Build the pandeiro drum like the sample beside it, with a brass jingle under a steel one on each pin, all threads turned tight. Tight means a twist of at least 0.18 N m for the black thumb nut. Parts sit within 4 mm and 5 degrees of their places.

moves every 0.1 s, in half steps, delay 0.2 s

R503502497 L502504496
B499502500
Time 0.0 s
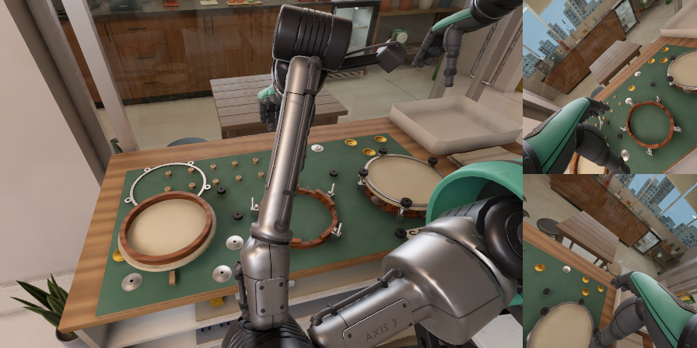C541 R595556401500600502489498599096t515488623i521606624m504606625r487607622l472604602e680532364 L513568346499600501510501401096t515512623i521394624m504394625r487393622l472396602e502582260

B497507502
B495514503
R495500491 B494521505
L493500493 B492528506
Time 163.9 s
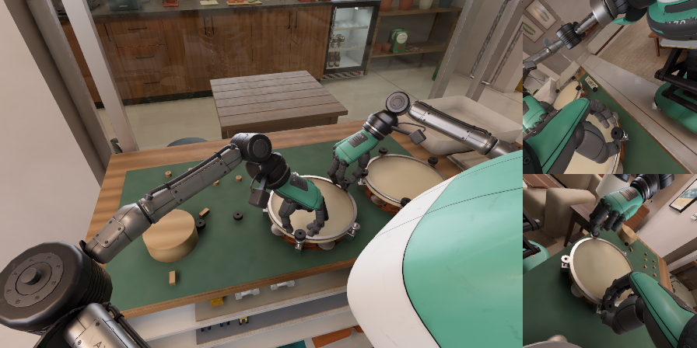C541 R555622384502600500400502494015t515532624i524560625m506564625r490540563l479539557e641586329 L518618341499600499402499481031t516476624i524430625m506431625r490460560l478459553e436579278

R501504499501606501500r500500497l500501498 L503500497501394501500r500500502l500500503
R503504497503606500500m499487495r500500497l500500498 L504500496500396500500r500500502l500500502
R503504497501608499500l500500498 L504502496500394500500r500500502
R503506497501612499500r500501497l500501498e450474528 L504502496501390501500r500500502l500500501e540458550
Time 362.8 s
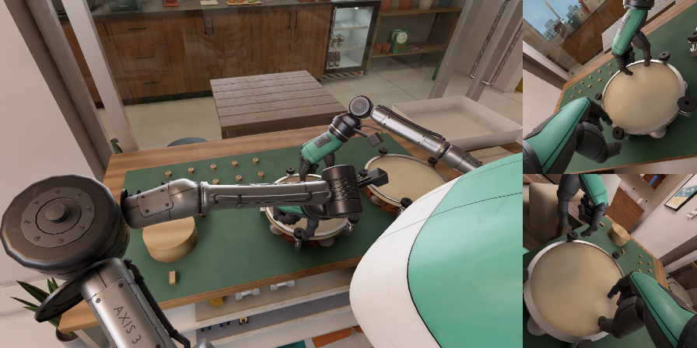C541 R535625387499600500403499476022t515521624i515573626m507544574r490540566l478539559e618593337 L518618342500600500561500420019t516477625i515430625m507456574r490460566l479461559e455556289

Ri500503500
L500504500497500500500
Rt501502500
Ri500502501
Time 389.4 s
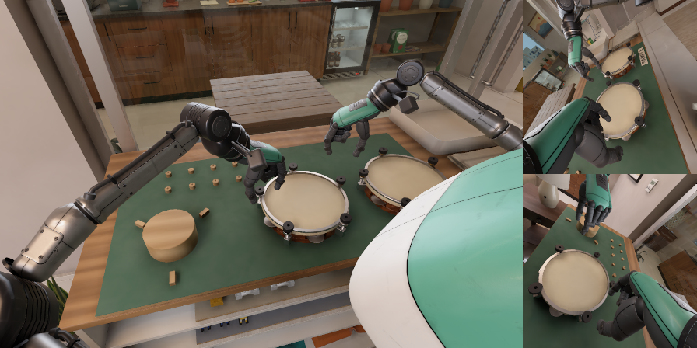C541 R555601389500600500403500524032t515515625i515579625m507543574r490540566l479539559e640583329 L496601353501600499426500432032t515486624i515421625m507456574r490460566l479461559e432571265

R586502504500538500500 L413502529501462501500
R574506501500534500500e525504483 L426506525501466501500
R562506501501530499500e515500490 L438508523500470503500
R555508502501520499500e507504493 L449510518499480501500
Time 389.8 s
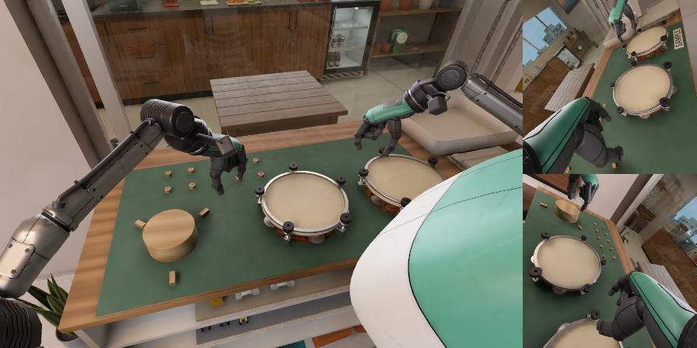C541 R574601391500600500413500549032t515515625i515579625m507543574r490540566l479539559e653584320 L477601361501600500447500415032t515486624i515421625m507456574r490460566l479461559e430572261

R549508501500510500500 L457508514500490500500
R531510499500504500500 L473508505501496501500
hold
L500502497
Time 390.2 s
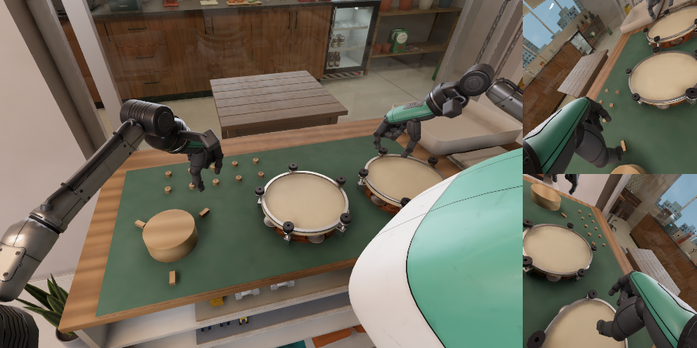C541 R584602392500600500420500560032t515515625i515579625m507543574r490540566l479539559e659584315 L467602365501600500458500409032t515486624i515421625m507456574r490460566l479461559e430573261

hold
hold
hold
R502500496
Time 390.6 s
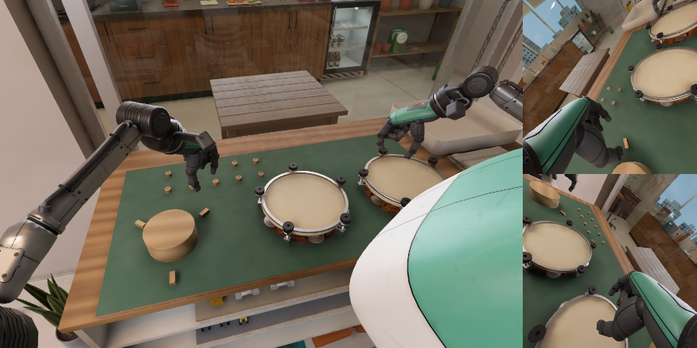C541 R585603392500600501420500560032t515515625i515579625m507543574r490540566l479539559e659584315 L466602365500600500458500409032t515486624i515421625m507456574r490460566l479461559e430573261

R500498494
hold
hold
hold
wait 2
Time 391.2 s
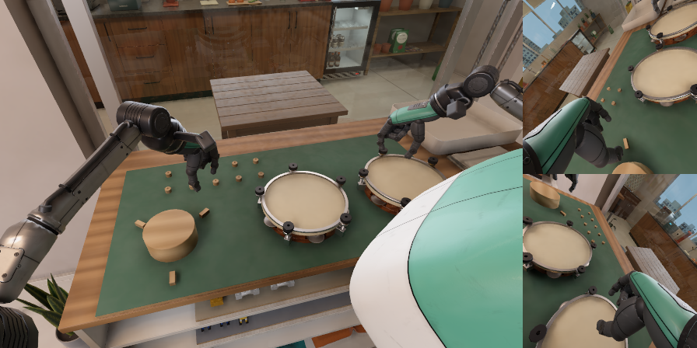C541 R585602391500600501420500560032t515515625i515579625m507543574r490540566l479539559e659584315 L466602365500600500458500409032t515486624i515421625m507456574r490460566l479461559e430573261

hold
L500500494
hold
hold
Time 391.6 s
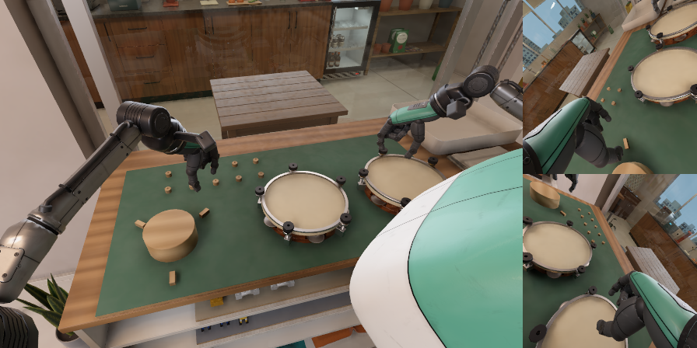C541 R585602391500600501420500560032t515515625i515579625m507543574r490540566l479539559e659584315 L466603365500600500458500409032t515486624i515421625m507456574r490460566l479461559e430573261

hold
hold
hold
hold
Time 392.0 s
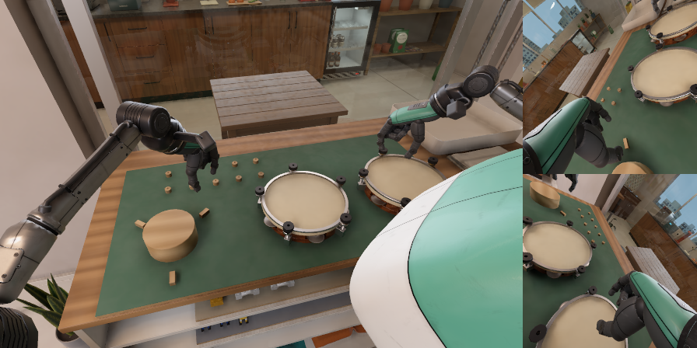C541 R585602391500600501420500560032t515515625i515579625m507543574r490540566l479539559e659584315 L466602365500600500458500409032t515486624i515421625m507456574r490460566l479461559e430573261

done
